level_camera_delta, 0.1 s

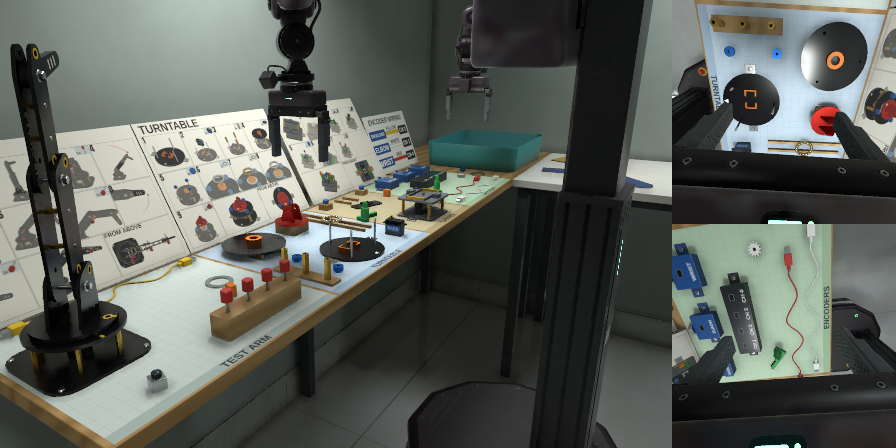R 408 169 1630, 0 100 0, 81 0 -58, 110. L -75 173 1018, 1 100 0, -81 0 58, 110. Base. Camera 387, 0 30 95, 100 1 0

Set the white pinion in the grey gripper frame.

R501500501500500500500 L501500501500500500500 B514524516
